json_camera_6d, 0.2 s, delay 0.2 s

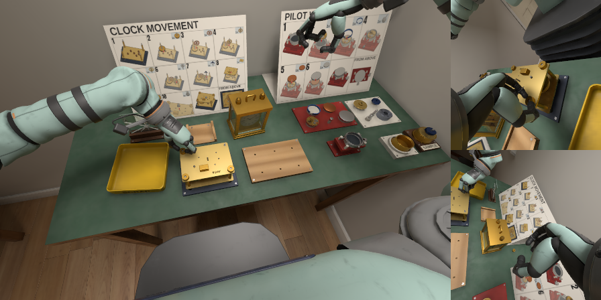R 207 -234 429, -1 59 81, -82 -47 33, 15, tips 14 20 90, 14 59 92, 6 36 62. L -116 2 513, -2 52 85, -93 -33 18, 7, tips 18 -25 91, 15 -50 92, 6 -38 53. Base. Head -12 53. Camera 532, 2 -52 -86
{"right": {"position": [0.207, -0.234, 0.429], "rotation": [-0.573, 0.658, -0.488, -0.819, -0.469, 0.330], "gripper": 0.015, "thumb": [0.014, 0.020, 0.090], "index": [0.014, 0.059, 0.092], "middle": [0.006, 0.036, 0.062]}, "left": {"position": [-0.116, 0.002, 0.513], "rotation": [-0.376, 0.789, -0.486, -0.926, -0.329, 0.183], "gripper": 0.007, "thumb": [0.018, -0.025, 0.091], "index": [0.015, -0.050, 0.092], "middle": [0.006, -0.038, 0.053]}, "base": [0.000, 0.000, 0.000], "head": [-0.208, 0.931]}

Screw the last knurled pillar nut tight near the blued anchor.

{"right": {"position": [0.180, -0.271, 0.499], "rotation": [-0.581, 0.629, -0.516, -0.812, -0.491, 0.316], "gripper": 0.016, "thumb": [0.014, 0.020, 0.090], "index": [0.014, 0.059, 0.092], "middle": [0.006, 0.036, 0.062]}, "left": {"position": [-0.136, -0.024, 0.456], "rotation": [-0.305, 0.812, -0.498, -0.952, -0.269, 0.144], "gripper": 0.014, "thumb": [0.015, -0.021, 0.091], "index": [0.014, -0.057, 0.092], "middle": [0.006, -0.037, 0.059]}, "base": [0.000, 0.000, 0.000], "head": [-0.208, 0.931]}
